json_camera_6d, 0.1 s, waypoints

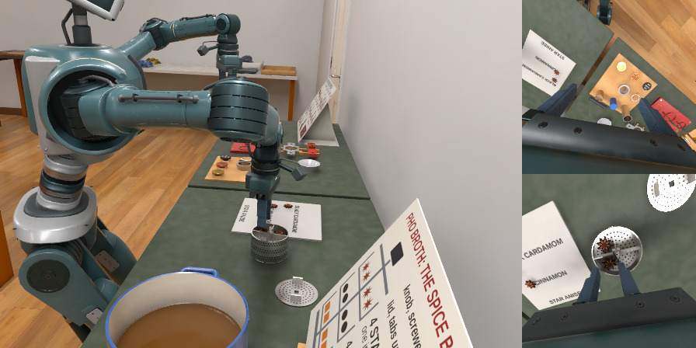R 7 107 970, -3 94 35, -26 33 -91, 33. L -110 -260 1289, -4 93 36, -32 -35 88, 110. Base. Camera 531, 4 -93 -36
{"right": {"position": [0.007, 0.107, 0.970], "rotation": [0.965, 0.121, -0.232, -0.260, 0.330, -0.908], "gripper": 0.033}, "left": {"position": [-0.110, -0.260, 1.289], "rotation": [-0.945, 0.077, -0.316, -0.323, -0.350, 0.879], "gripper": 0.110}, "base": [0.000, 0.000, 0.000]}

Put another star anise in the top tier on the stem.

{"right": {"position": [0.011, 0.076, 0.986], "rotation": [0.965, 0.122, -0.232, -0.260, 0.330, -0.907], "gripper": 0.038}, "left": {"position": [-0.110, -0.260, 1.289], "rotation": [-0.945, 0.077, -0.317, -0.323, -0.350, 0.879], "gripper": 0.110}, "base": [0.000, 0.000, 0.000]}
